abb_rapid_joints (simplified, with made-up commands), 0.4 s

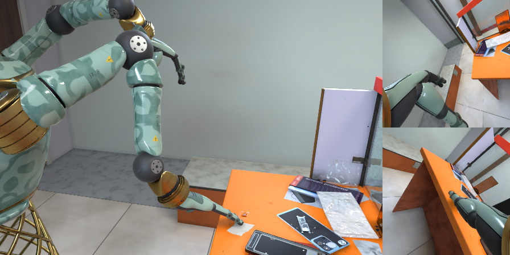R joints 119 -4 -24 131 -15 48 33, 356 -282 650, 1 -1 -100, 94 -35 1, 25, tips 47 87 63, 22 121 81, 3 129 85. L joints 131 -2 81 72 97 82 -106, 423 -55 926, 0 0 -100, -100 0 0, 81, tips 13 10 103, 18 -89 104, 3 -89 105. Torso joints 491. Camera 36 -700 1070, 55 77 -33, 81 -59 -1
T_ROB_R: MoveAbsJ [119.1,-4.5,-24.2,131.0,-15.2,47.8,33.5], v10, fine, tool0;
T_ROB_R: g_MoveTo 25.3;
T_ROB_R: Set_thumb [46.7,87.3,62.5];
T_ROB_R: Set_index [22.4,121.4,80.6];
T_ROB_R: Set_middle [2.8,129.0,85.3];
T_ROB_L: MoveAbsJ [131.3,-2.4,80.6,72.3,97.0,82.2,-106.1], v10, fine, tool0;
T_ROB_L: g_MoveTo 80.6;
T_ROB_L: Set_thumb [12.7,10.3,103.3];
T_ROB_L: Set_index [17.8,-89.0,104.3];
T_ROB_L: Set_middle [3.5,-89.5,105.3];
Set_torso [491.2];

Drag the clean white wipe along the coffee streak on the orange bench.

T_ROB_R: MoveAbsJ [119.6,-5.3,-22.7,127.1,-15.2,42.7,34.6], v40, fine, tool0;
T_ROB_R: g_MoveTo 23.9;
T_ROB_R: Set_thumb [46.8,87.7,62.7];
T_ROB_R: Set_index [22.5,122.0,80.4];
T_ROB_R: Set_middle [5.7,125.7,89.3];
T_ROB_L: MoveAbsJ [131.3,-2.4,80.6,72.3,97.0,82.2,-106.2], v10, fine, tool0;
